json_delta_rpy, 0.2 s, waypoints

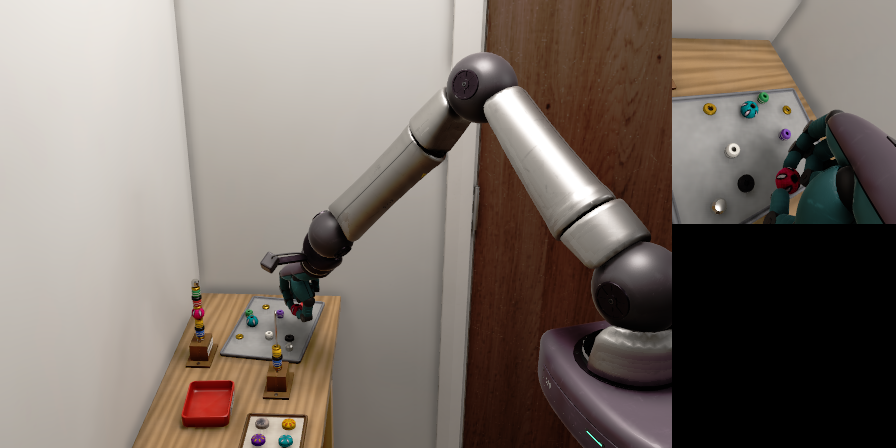R 395 -514 50, 0 0 -100, 24 -97 0, 9, tips 18 29 106, 18 63 108, 6 44 69, -10 41 61, -21 40 55. Base. Camera 655 788 829, -23 -88 -41, -97 26 -2

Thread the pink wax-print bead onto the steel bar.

{"arm": {"position": {"x": 14.3, "y": 30.0, "z": 34.0}, "rotation": {"roll": 0.1, "pitch": 0.0, "yaw": 11.5}, "grip": 0.06, "thumb": {"thumb_x": 0.3, "thumb_y": 1.3, "thumb_z": -0.2}, "index": {"index_x": 0.0, "index_y": -2.7, "index_z": -1.1}, "middle": {"middle_x": -0.1, "middle_y": 0.0, "middle_z": 0.3}, "ring": {"ring_x": 0.0, "ring_y": 1.0, "ring_z": -1.0}, "little": {"little_x": 0.4, "little_y": 0.0, "little_z": -0.2}}}
